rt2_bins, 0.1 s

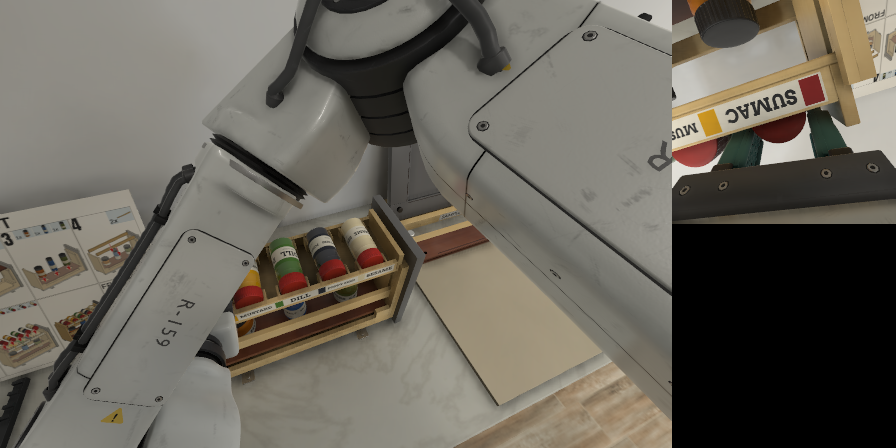R 787 287 223, 93 5 -36, 0 99 14, 47. Base. Head -20 46. Camera 518 168 587, 65 -24 -72, -34 -94 0

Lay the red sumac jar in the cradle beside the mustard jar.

0 124 128 135 128 128 128 126 128 128 128 128 128
